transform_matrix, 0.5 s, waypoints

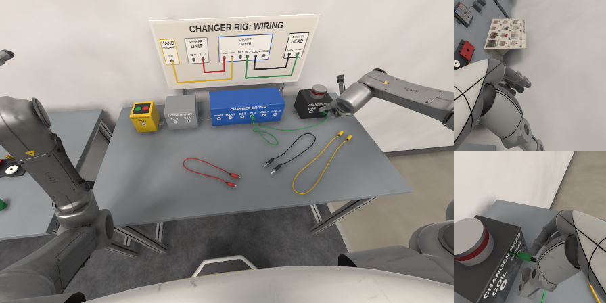R 713 -532 85, 58 26 -77, 12 -97 -23, 11, tips 17 32 122, 18 70 123, 6 47 80, -11 43 71. L 557 450 441, 100 -6 5, -8 -95 31, 104, tips 9 10 133, 25 -112 135, 7 -113 135, -11 -113 131. Base. Head -7 53. Camera 129 -10 626, 60 -7 -80, -12 -99 0
right matrix: 0.804 0.123 0.582 0.713 -0.039 -0.965 0.259 -0.532 0.593 -0.231 -0.771 0.085; gripper: 0.011; thumb: 0.017 0.032 0.122; index: 0.018 0.070 0.123; middle: 0.006 0.047 0.080; ring: -0.011 0.043 0.071
left matrix: -0.032 -0.076 0.997 0.557 0.314 -0.947 -0.062 0.450 0.949 0.311 0.054 0.441; gripper: 0.104; thumb: 0.009 0.010 0.133; index: 0.025 -0.112 0.135; middle: 0.007 -0.113 0.135; ring: -0.011 -0.113 0.131
base: 0.000 0.000 0.000
head: -0.120 0.923

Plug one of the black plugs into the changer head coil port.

right matrix: 0.534 0.629 0.564 0.657 0.249 -0.755 0.606 -0.470 0.808 -0.183 -0.560 0.102
left matrix: -0.032 -0.076 0.997 0.557 0.315 -0.947 -0.062 0.450 0.949 0.312 0.054 0.441
